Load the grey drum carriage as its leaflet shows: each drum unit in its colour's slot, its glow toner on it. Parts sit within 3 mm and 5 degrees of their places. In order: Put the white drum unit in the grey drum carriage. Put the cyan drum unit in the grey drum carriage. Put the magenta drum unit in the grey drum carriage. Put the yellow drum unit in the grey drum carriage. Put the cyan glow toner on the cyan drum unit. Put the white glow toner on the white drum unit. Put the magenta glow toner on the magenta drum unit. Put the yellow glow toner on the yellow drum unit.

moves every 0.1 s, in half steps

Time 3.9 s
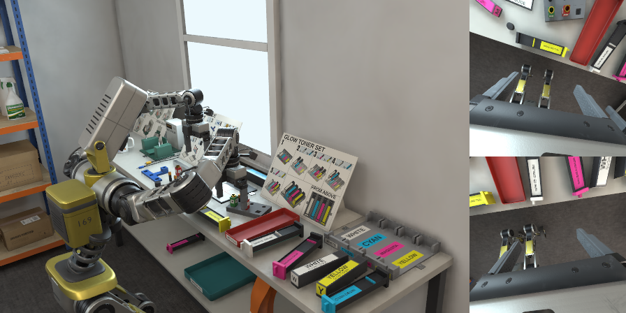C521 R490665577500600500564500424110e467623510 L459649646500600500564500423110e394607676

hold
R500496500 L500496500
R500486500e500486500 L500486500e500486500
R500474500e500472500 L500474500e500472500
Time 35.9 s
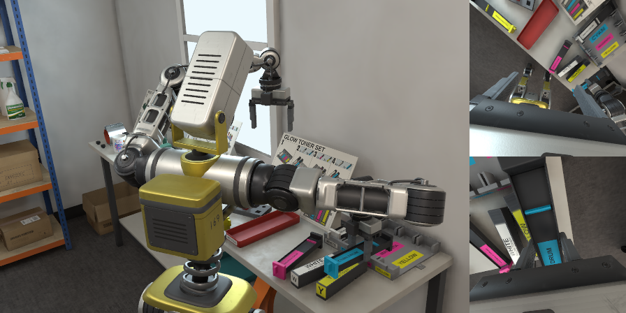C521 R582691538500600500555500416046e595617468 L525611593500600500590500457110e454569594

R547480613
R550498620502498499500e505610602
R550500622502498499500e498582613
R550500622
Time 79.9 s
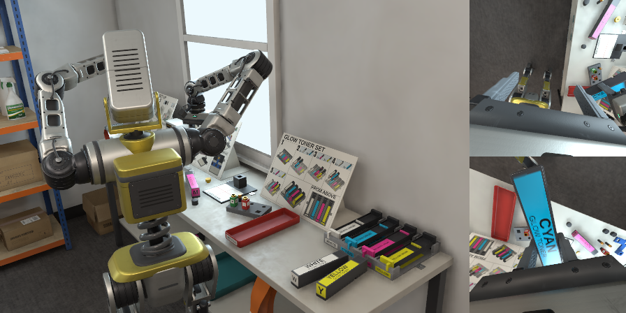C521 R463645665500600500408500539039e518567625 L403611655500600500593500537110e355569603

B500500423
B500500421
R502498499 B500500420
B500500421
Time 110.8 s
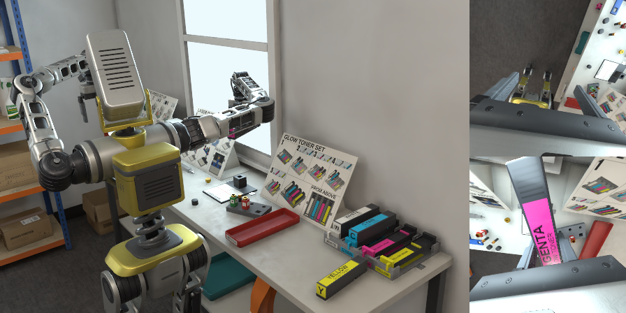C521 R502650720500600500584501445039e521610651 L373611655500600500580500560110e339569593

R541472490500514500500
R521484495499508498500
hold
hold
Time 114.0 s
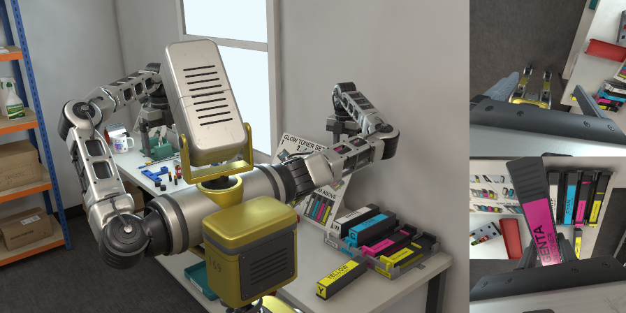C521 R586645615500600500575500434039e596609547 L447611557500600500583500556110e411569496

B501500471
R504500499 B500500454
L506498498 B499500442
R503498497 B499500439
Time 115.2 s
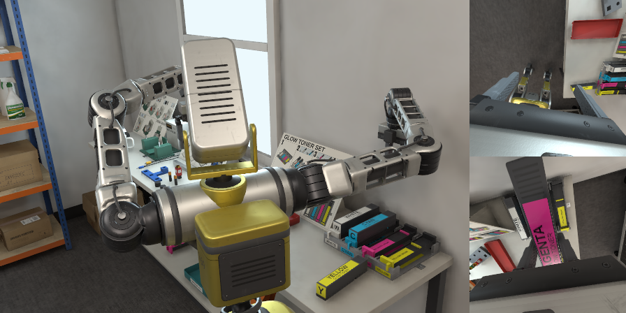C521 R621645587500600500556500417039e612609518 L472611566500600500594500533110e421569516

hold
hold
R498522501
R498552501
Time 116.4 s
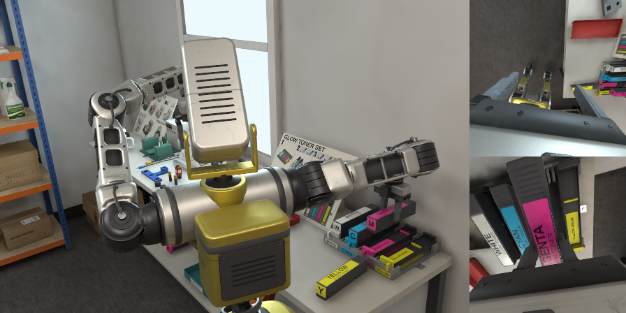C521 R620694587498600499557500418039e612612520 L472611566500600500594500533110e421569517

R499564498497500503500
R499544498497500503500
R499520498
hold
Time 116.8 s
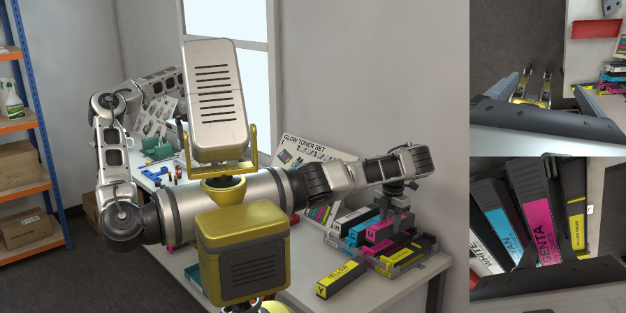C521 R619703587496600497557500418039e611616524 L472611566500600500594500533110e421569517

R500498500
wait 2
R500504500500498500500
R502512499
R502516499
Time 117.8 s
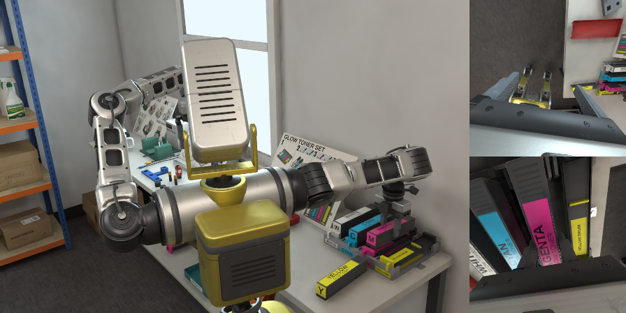C521 R620707587496600497558500419039e610618526 L472611566500600500594500533110e421569517

R500512500503500497500
R497514499503500497500
R499512498502500495500
R499512498502500495500
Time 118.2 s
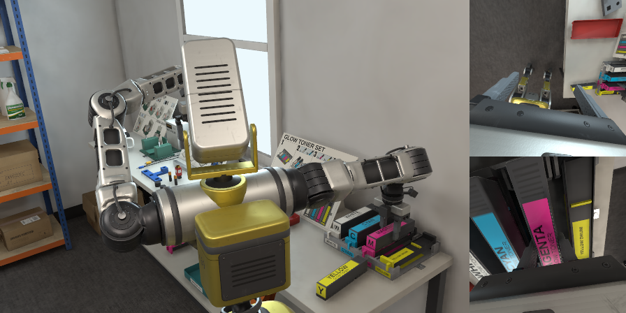C521 R620710587499600499558500419039e610619526 L472611566500600500594500533110e421569517

R497512499
R499508498
hold
hold
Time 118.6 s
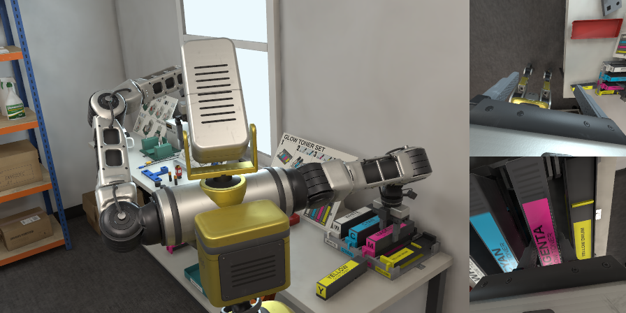C521 R620712587500600500558500419039e610619526 L472611566500600500594500533110e421569517

R500504500500500500513
hold
hold
hold
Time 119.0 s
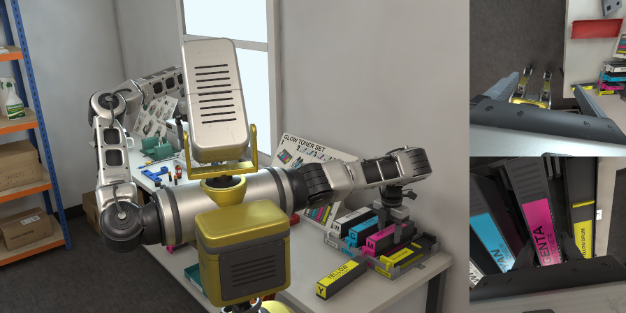C521 R620712587500600500558500419052e610619526 L472611566500600500594500533110e421569517

R499486498
R499460498
R500428500500502500500
R496400499500504500500
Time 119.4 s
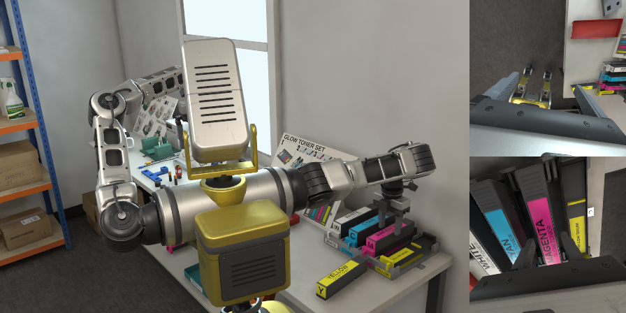C521 R620701587500600500557500418052e611615523 L472611566500600500594500533110e421569517

R487400492500522500500
R474424479500546500500e510468461
R464458470500564500500
R461484467500572500500
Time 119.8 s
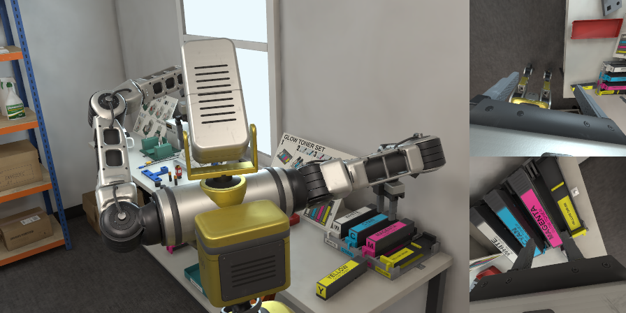C521 R614687582501600501525501403052e613608515 L472611566500600500594500533110e421569517

R461500467498572501500
R462504469499572503500
R462504469501572502497
R462504469500572500500
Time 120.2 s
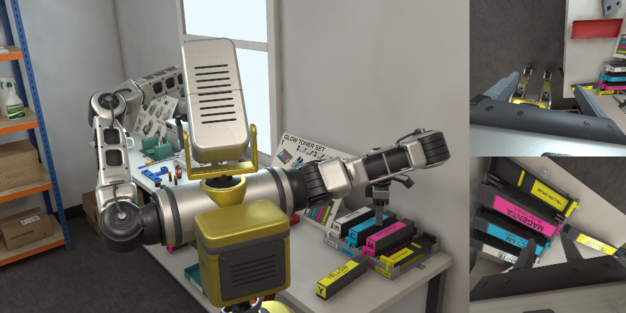C521 R606688575500600500472501404049e613603511 L472611566500600500594500533110e421569517

R462504469500572500500
R462502469500572500500
R462504469500572500500
R462504469501572502500e499490485
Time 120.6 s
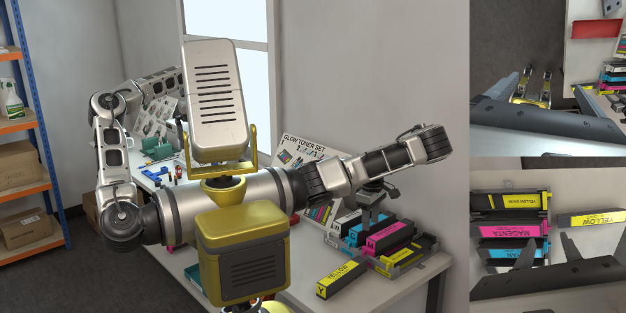C521 R598689570501600500432501426049e613599508 L472611566500600500594500533110e421569517

R460504469501572502497e500492487
R462502471500572500500e499490490
R462502469498572501500e498490494
R462504469500572500500e498492494
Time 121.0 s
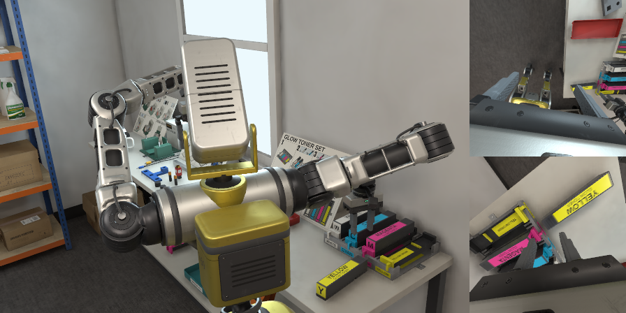C521 R589689562500600500403500477046e612597506 L472611566500600500594500533110e421569517

R462504469500572500500
R461504467500572500500
R462502469500572500500
R462504469500572500500
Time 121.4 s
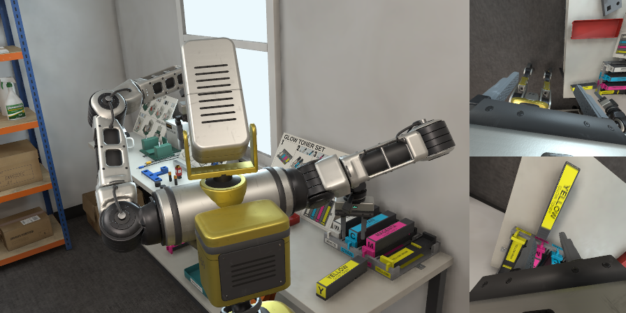C521 R582690556501600500403501523046e612595505 L472611566500600500594500533110e421569517

R462508469501572502500
R461516467501572502500
R467536471500564500500
R474562479500548500500
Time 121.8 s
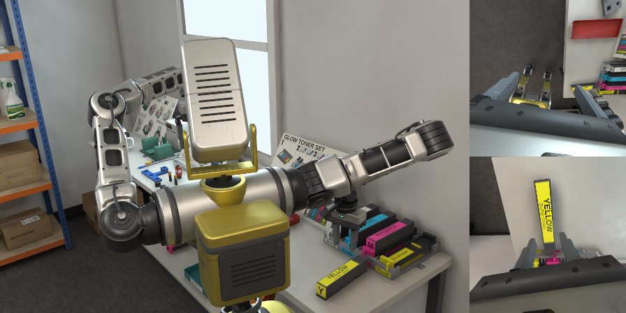C521 R573696549500600501429500571046e612596506 L472611566500600500594500533110e421569517

R485570488498528501500
R494558496
R500536500
R500516500
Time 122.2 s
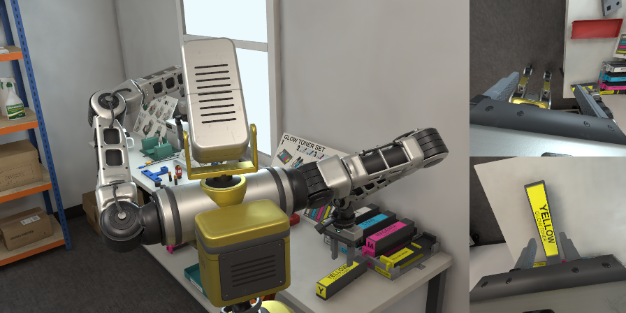C521 R572706548500600500435500576046e613603513 L472611566500600500594500533110e421569517

hold
hold
R502518499
R504538499
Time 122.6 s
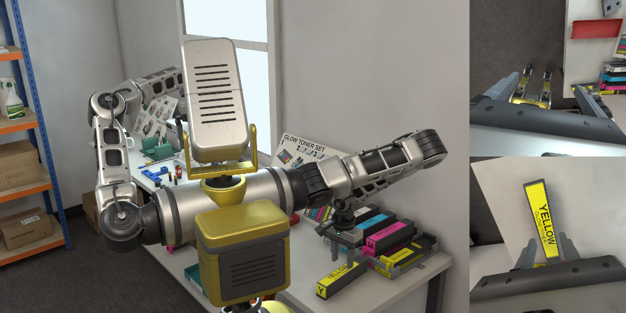C521 R572709548500600500435500576046e613604514 L472611566500600500594500533110e421569517

R504552499
R502554499
R502546499
R501534502502500499500
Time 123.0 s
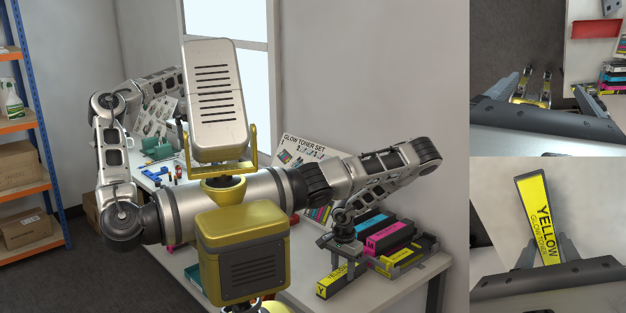C521 R572720548500600500435500576046e612611519 L472611566500600500594500533110e421569517

R502520499
R500508500
R500502500
hold
hold
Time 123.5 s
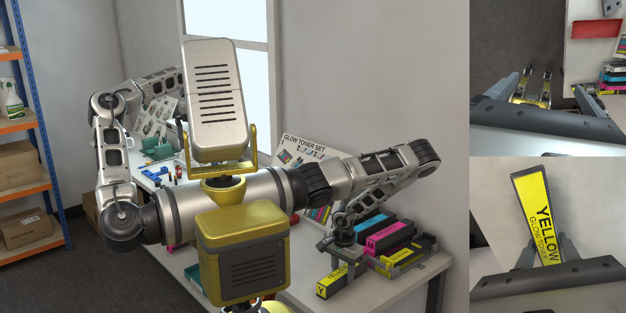C521 R572722548500600500435500576046e612613521 L472611566500600500594500533110e421569517

R500500500500500500460
R500500500500500500460
R500500500500500500462
hold
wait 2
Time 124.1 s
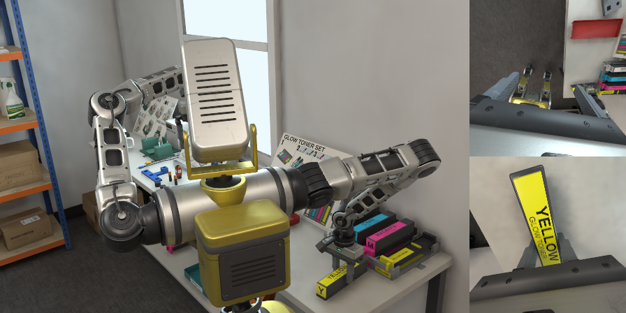C521 R572722548500600500435500576039e612613521 L472611566500600500594500533110e421569517

R500472500
R498440501
R498408501e507442451
R503388503
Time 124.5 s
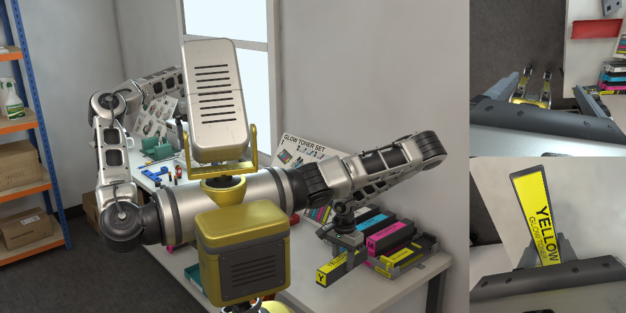C521 R572707548500600501435500576039e613605515 L472611566500600500594500533110e421569517

R524390515500502500500
R551408531
R578444549498504501500
R597478562500504500500
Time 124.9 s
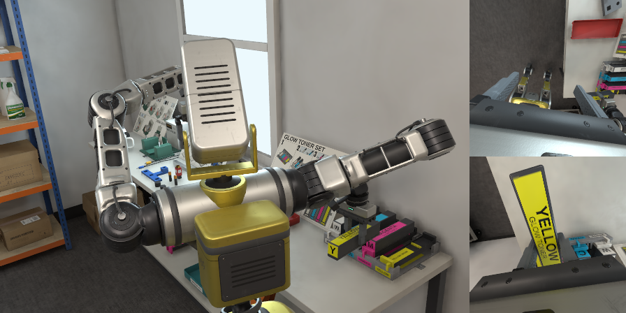C521 R582691554500600500436500577039e612594504 L472611566500600500594500533110e421569517

R606496567500504500500e504518507
R607498567500506500500e507528514
R611496564502506499500
R612496557501504497500
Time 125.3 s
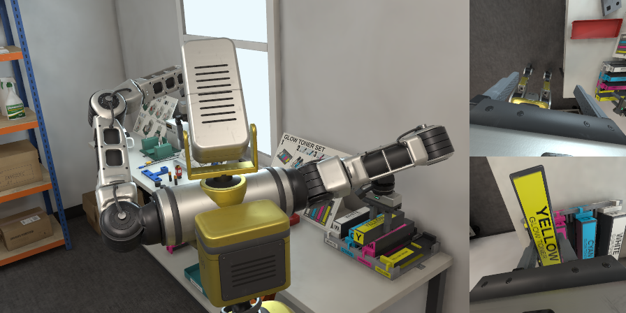C521 R608691570499600500440500580039e613599507 L472611566500600500594500533110e421569516

R617498538501504497500
R617502519502504499500
R594526504500504500500
R563552498496502501500
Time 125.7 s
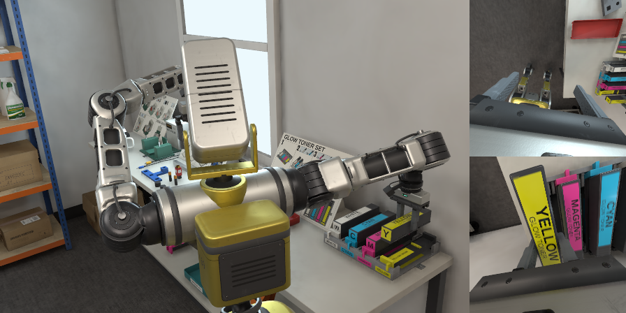C521 R630695573498600500442499581039e613604511 L472611566500600500594500533110e421569517

R529558498496502501500
R510546499498500501500
R501524497
R500508500500500500500
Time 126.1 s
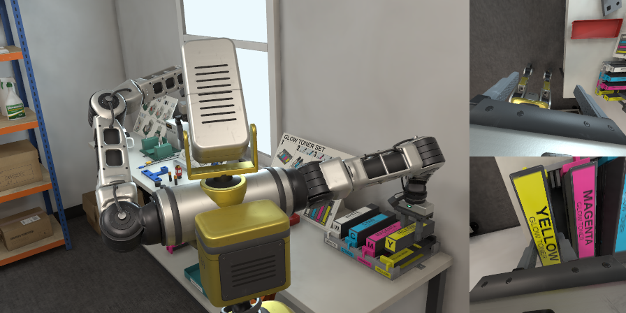C521 R632703573497600498442500581039e613609517 L472611566500600500594500533110e421569517

hold
hold
R499504498
R499512498
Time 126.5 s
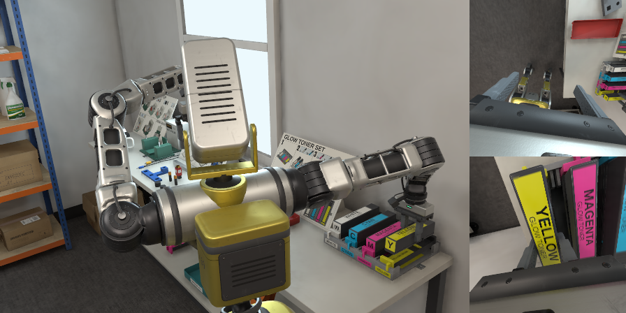C521 R632703573497600498442500582039e613609517 L472611566500600500594500533110e421569517

R499516498
R500516500
R503510501500502500500
R505506502
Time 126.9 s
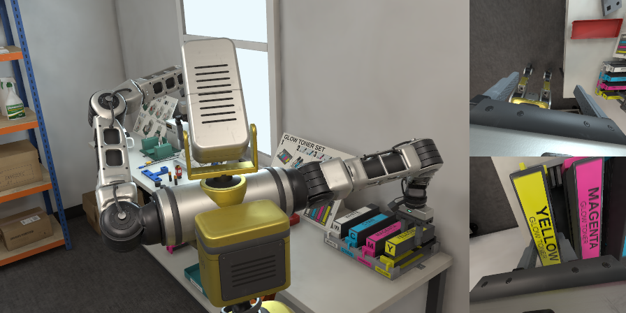C521 R632707573497600498442500582039e612611518 L472611566500600500594500533110e421569517

R503508501
R500512500501500497500
R499514498502500495500
R499514498504500494500
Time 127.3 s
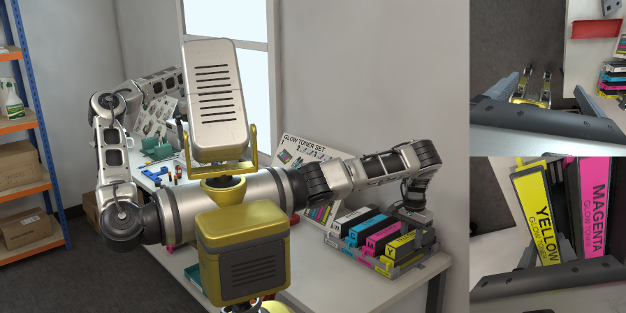C521 R633710573500600499443500582039e612612519 L472611566500600500594500533110e421569517

R497512499
R497512499
hold
hold
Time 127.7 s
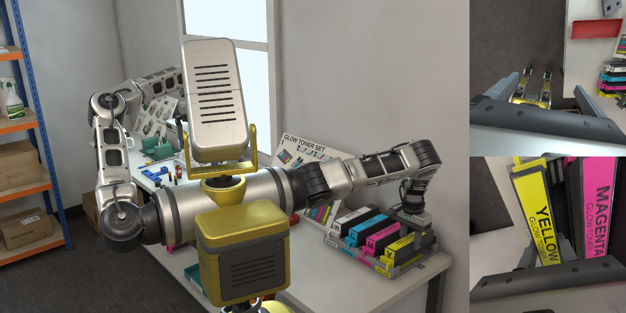C521 R632712573500600500442500582039e612612519 L472611566500600500594500533110e421569517

hold
R501504497499502498513
hold
R500502500
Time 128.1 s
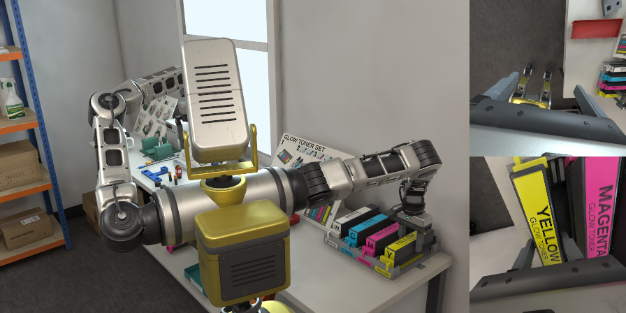C521 R633712573501600500443500582052e612613519 L472611566500600500594500533110e421569517

hold
R498486501
R498464501
R500436500
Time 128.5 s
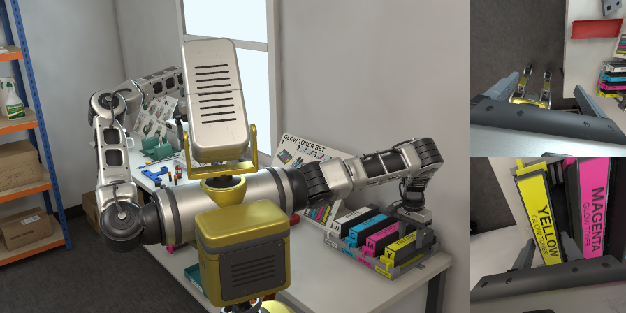C521 R632707573501600500443501582052e612611518 L472611566500600500594500533110e421569517

R498412501501498502500e506466462
R490398497501498502513e505462454
R479396488
R469406477498500501524
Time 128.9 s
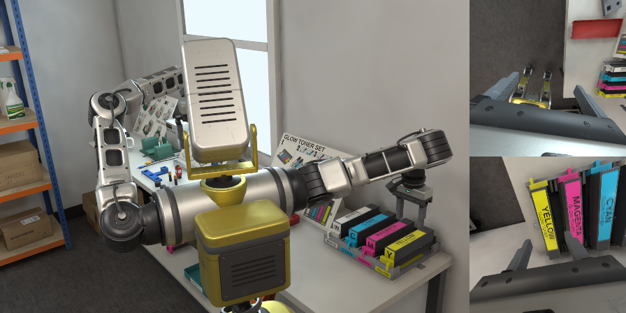C521 R629686571501600501442500582079e613602509 L472611566500600500594500533110e421569517

R462424471
R465446472499500503509
R471462478
R481478488
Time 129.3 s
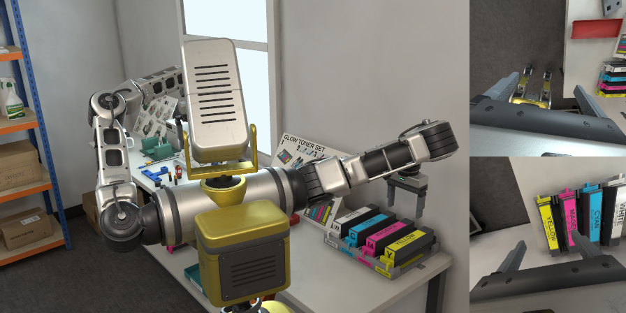C521 R623675566500600500442500582090e612594500 L472611566500600500594500533110e421569517

R492492494500500500500
hold
hold
hold
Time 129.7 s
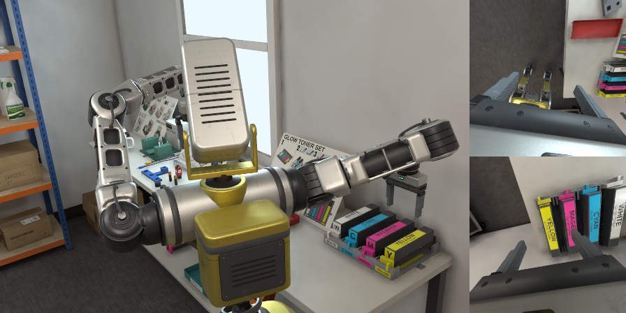C521 R622674565500600500442500582090e612593499 L472611566500600500594500533110e421569517

hold
hold
hold
hold
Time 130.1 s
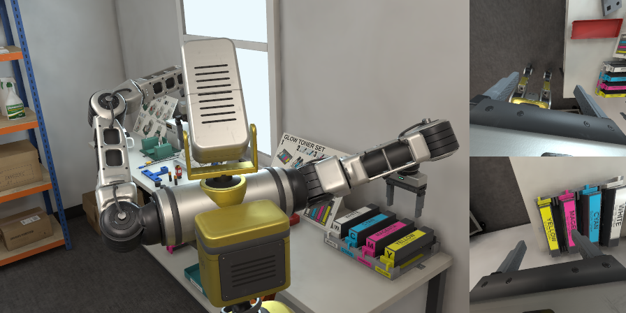C521 R622674565500600500442500582090e612593499 L472611566500600500594500533110e421569517

done
